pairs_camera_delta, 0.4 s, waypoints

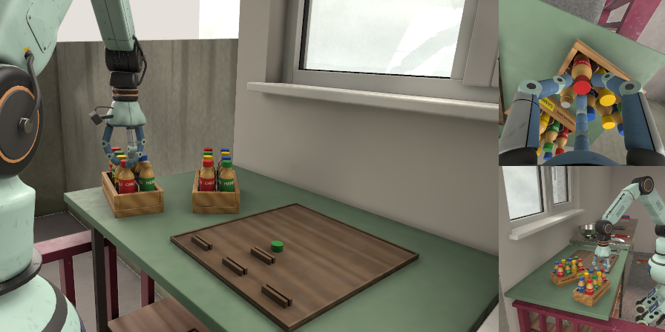R -307 -14 937, -6 96 26, -53 -25 81, 30, tips 0 -24 146, 20 12 146, -19 10 146. Base. Camera 382, 6 -96 -26

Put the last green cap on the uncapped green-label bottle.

position x=+13 y=-40 z=-16 rotation rx=+0.1 ry=+0.5 rz=+0.1 grip=+9 thumb thumb_x=+0 thumb_y=-3 thumb_z=+1 index index_x=+4 index_y=+2 index_z=+0 middle middle_x=-5 middle_y=+3 middle_z=+1 | base forward=+0 left=+0 turn_left=+0.0
